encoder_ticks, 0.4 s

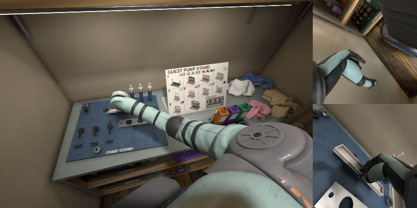R joints 43 11 -28 65 24 -88 82, 595 -135 890, 0 0 -100, 93 -36 0, 0, tips 13 33 104, 20 44 105, 5 44 105. L joints -38 8 -4 86 10 -45 1, 24 326 611, -48 23 -85, -86 5 50, 39, tips 13 -4 104, 12 -75 105, 6 -36 62. Torso joints 353. Base. Head -31 46. Camera 76 -41 1482, 57 -36 -74, -52 -85 2
2539,2170,1728,2786,2326,1048,2983,0,13,33,104,20,44,105,5,44,105,1615,2136,2007,3023,2160,1539,2060,39,13,-4,104,12,-75,105,6,-36,62,353,0,0,2048,1691,2572

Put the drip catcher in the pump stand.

2534,2173,1735,2805,2331,1032,2983,0,13,41,101,19,40,104,5,40,103,1615,2136,2007,3023,2160,1539,2060,39,13,-4,104,12,-75,105,6,-36,62,353,0,0,2048,1691,2572
